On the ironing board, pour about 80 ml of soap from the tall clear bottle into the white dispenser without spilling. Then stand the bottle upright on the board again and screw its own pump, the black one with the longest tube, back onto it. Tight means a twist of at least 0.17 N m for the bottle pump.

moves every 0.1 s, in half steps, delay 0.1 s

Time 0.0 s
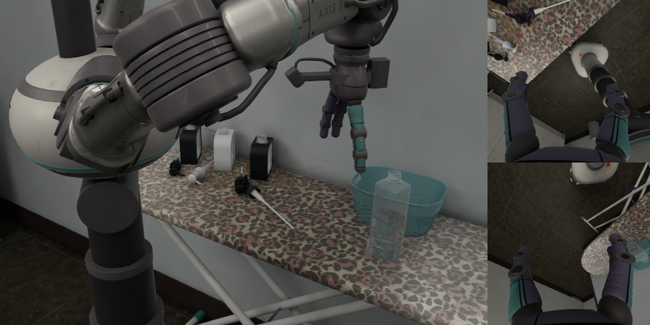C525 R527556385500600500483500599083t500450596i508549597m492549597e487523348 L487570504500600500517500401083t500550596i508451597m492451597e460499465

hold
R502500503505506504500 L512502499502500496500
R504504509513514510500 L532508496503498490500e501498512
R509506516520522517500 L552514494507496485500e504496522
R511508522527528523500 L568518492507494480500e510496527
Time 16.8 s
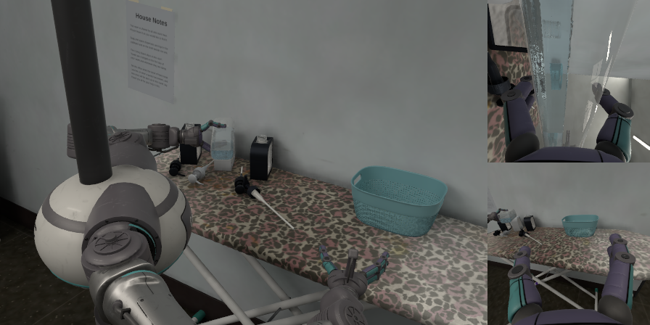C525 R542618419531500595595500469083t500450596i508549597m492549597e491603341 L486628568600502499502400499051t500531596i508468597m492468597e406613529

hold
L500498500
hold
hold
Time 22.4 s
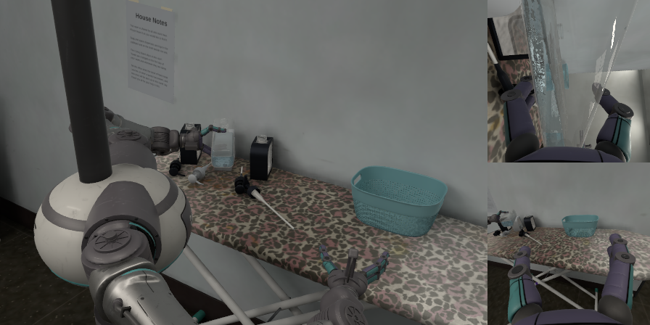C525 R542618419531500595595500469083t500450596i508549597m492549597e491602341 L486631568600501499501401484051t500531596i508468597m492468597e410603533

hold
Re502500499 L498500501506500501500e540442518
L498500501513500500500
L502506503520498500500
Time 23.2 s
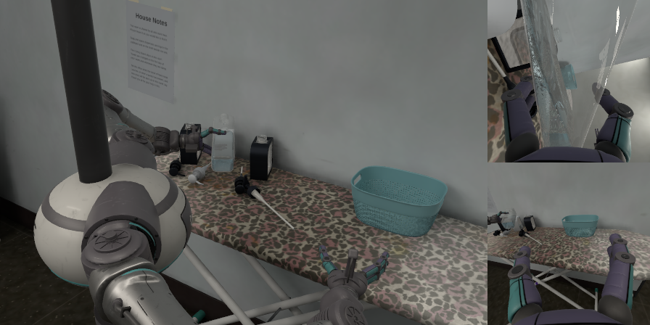C525 R542618419531500595595500469083t500450596i508549597m492549597e491602341 L486632569600501500501407464051t500531596i508468597m492468597e415597535

L500494493534500499500
L498492487533500501500
L500490483533500501500
L500488483534500499500
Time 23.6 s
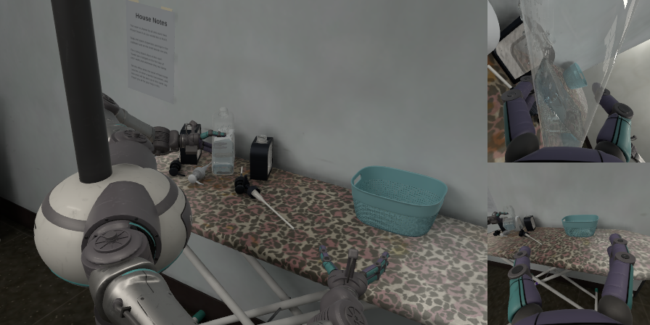C525 R542618419531500595595500469083t500450596i508549597m492549597e491602341 L485631567600501500501419441051t500531596i508468597m492468597e413597534

L502486479534500499500
L511488467534502499500
L523490453533506498500e490500493
L540494436529508496500e496508498
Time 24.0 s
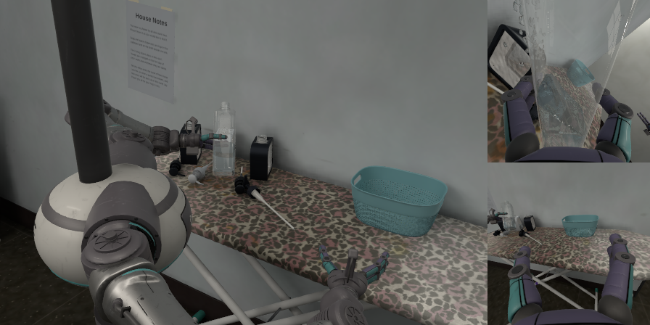C525 R542618419531500595595500469083t500450596i508549597m492549597e491602341 L487628561600501500500437422051t500531596i508468597m492468597e409597532

L552498422526510495500e502518503
L557498416525512497500
L560498413523514498500
L560498413522514496500
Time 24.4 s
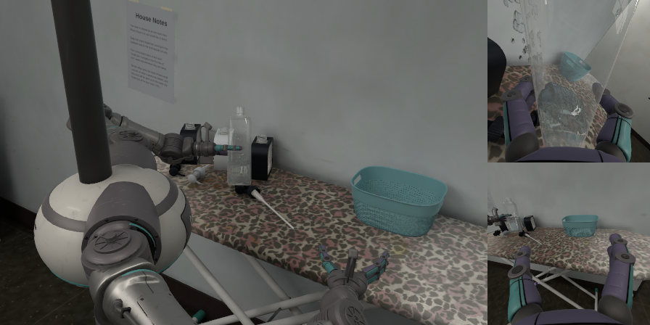C525 R542618419531500595595500469083t500450596i508549597m492549597e491602341 L498628545600499492492453412051t500531596i508468597m492468597e409600532

L559498414524512495500
L559498414524512495500
L559498412524512495500e549540519
L559498412524512495500e567524523
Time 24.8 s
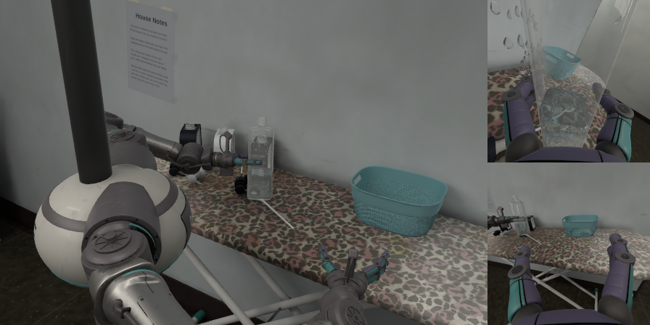C525 R542618419531500595595500469083t500450596i508549597m492549597e491602341 L511628526598498482483469407051t500531596i508468597m492468597e415609535

L560498413524514495500
L560498416525512497500
L560500416525510497500
L558510417525510497500
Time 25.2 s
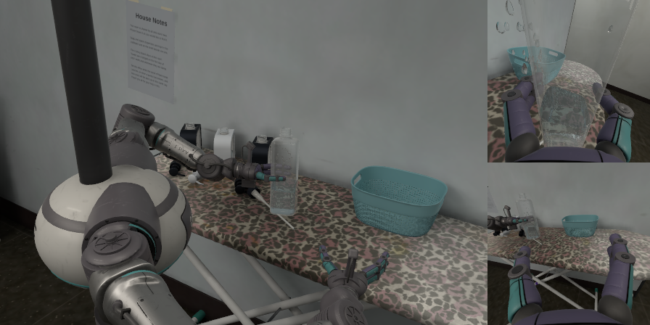C525 R542618419531500595595500469083t500450596i508549597m492549597e491603341 L524627508596498473473486405051t500531596i508469597m492469597e433608541

L553520424522510496500
L535536447515508497500
L515548474
L504544492502502499500
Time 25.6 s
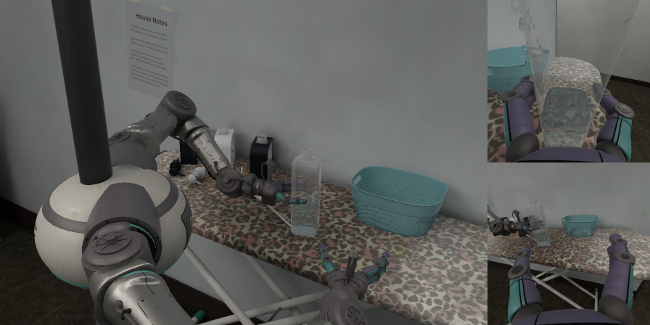C525 R542618419531500595595500469083t500450596i508549597m492549597e491603341 L533633494594500467467500406051t500531596i508469597m492469597e458601539

L502530499
L500518500
L500510500501500502500
L500504500
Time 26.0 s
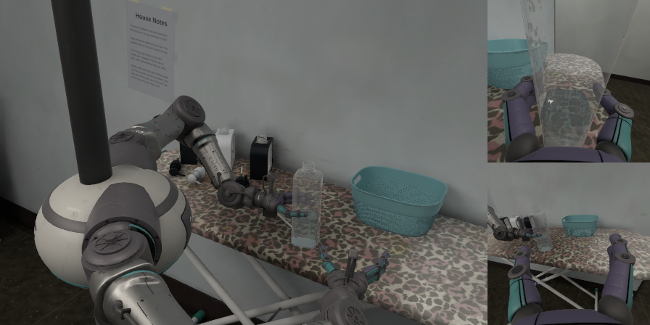C525 R542618419531500595595500469083t500450596i508549597m492549597e491603341 L534639494594500466466500406051t500531596i508469597m492469597e463603538

hold
hold
hold
hold
